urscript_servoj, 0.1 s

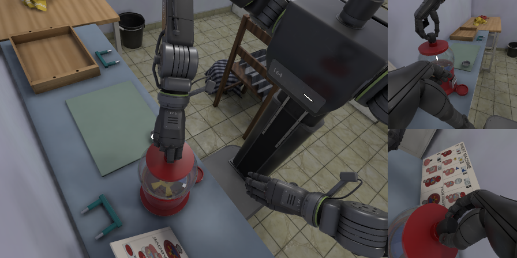R joints 124 25 -131 102 110 -26 10, 528 -25 1067, 2 -2 -100, 57 82 0, 25, tips 12 17 104, 21 54 105, 6 56 105, -8 36 47, -18 36 43. L joints 100 76 -110 124 127 -46 -10, 364 162 1041, -43 -38 -82, -65 76 0, 81, tips 13 10 103, 18 -89 104, 3 -90 105, -11 -90 102, -24 -88 86. Torso joints 763. Base. Camera 704 176 1528, -45 -39 -80, -80 59 16
servoj([2.1596, 0.4403, -2.2809, 1.7851, 1.9113, -0.4556, 0.1668]) # right
rq_move(176) # right
set_thumb([0.012, 0.017, 0.104]) # right
set_index([0.021, 0.054, 0.105]) # right
set_middle([0.006, 0.056, 0.105]) # right
set_ring([-0.008, 0.036, 0.047]) # right
set_little([-0.018, 0.036, 0.043]) # right
servoj([1.7372, 1.3346, -1.9129, 2.1715, 2.2163, -0.8003, -0.1663]) # left
rq_move(0) # left
set_thumb([0.013, 0.010, 0.103]) # left
set_index([0.018, -0.089, 0.104]) # left
set_middle([0.003, -0.090, 0.105]) # left
set_ring([-0.011, -0.090, 0.102]) # left
set_little([-0.024, -0.088, 0.086]) # left
set_torso([0.763])
set_base([0.000, 0.000, 0.0000])

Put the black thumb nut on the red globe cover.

servoj([2.3769, 0.1991, -2.5333, 1.8796, 1.5079, -0.3449, 1.1475]) # right
rq_move(223) # right
set_thumb([0.014, 0.038, 0.099]) # right
set_index([0.019, 0.046, 0.103]) # right
set_middle([0.005, 0.046, 0.102]) # right
servoj([1.7373, 1.3336, -1.9132, 2.1711, 2.2147, -0.7993, -0.1650]) # left
set_base([0.000, 0.000, -0.0001])
